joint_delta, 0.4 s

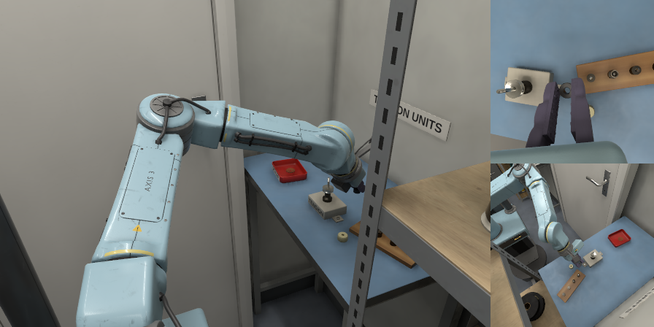R joints -77 71 -76 99 90 52 115, 612 345 128, 60 19 -78, 30 -95 0, 14. Torso joints 523. Camera 126 -249 609, 28 83 -49, 94 -35 -5

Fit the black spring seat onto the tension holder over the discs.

R460497508455484516486486 T501
